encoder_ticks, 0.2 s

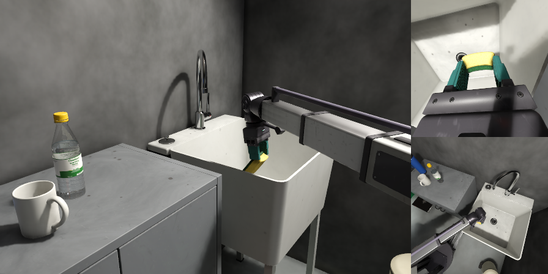R joints 31 187 187 -5 -98 -32, 683 -400 878, -16 0 -99, -1 100 0, 51. Torso joints 588. Base. Camera 180 558 1309, 58 -75 -33, -79 -61 -1
2402,187,187,1993,932,1686,51,588,0,0,2048

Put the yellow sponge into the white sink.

2402,187,187,1993,932,1686,50,583,0,0,2048
